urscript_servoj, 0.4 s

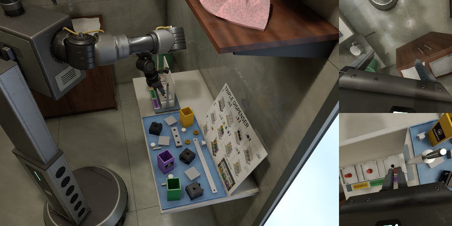R joints 80 33 -122 104 -69 -37 34, 486 -336 949, 26 -31 -91, -76 -65 1, 11. L joints 125 36 -126 98 -73 25 147, 540 330 1261, 0 0 -100, 0 100 0, 110. Torso joints 935. Camera -493 -888 1941, 62 32 -72, 47 -88 1
servoj([1.3974, 0.5705, -2.1237, 1.8123, -1.2122, -0.6491, 0.5927]) # right
rq_move(229) # right
servoj([2.1817, 0.6347, -2.2006, 1.7095, -1.2677, 0.4429, 2.5592]) # left
rq_move(0) # left
set_torso([0.935])

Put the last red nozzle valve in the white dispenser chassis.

servoj([1.3491, 0.5689, -2.0920, 1.6988, -1.1453, -0.6485, 0.4676]) # right
rq_move(254) # right
servoj([2.1809, 0.6358, -2.2005, 1.7111, -1.2670, 0.4420, 2.5600]) # left
